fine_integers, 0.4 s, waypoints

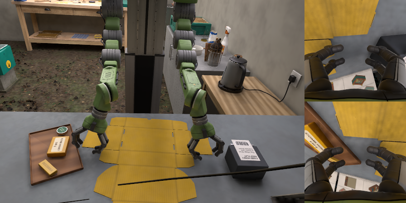R 707 -263 31, 29 -34 -89, 19 94 -29, 52, tips 18 -34 133, 18 34 134, -18 34 134, -18 -34 134. L 751 233 32, 35 28 -90, -2 96 29, 52, tips 18 34 133, 18 -34 134, -18 -34 133, -18 34 133. Base. Camera 1347 -79 674, -84 9 -54, 7 100 6
70718,-26262,3076,2002,27699,-4616,5155,1842,-3367,13344,1842,3388,13355,-1842,3384,13354,-1842,-3383,13355,75099,23320,3168,415,27569,4143,5155,1842,3358,13300,1842,-3397,13363,-1842,-3381,13343,-1842,3386,13343,0,0,0

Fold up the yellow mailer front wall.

70759,-26269,2678,1999,27661,-4597,5145,1842,-3374,13343,1842,3380,13364,-1842,3376,13363,-1842,-3374,13363,75075,23308,2655,425,27548,4128,5148,1842,3365,13300,1842,-3391,13371,-1842,-3391,13372,-1842,3394,13371,3,2,-1
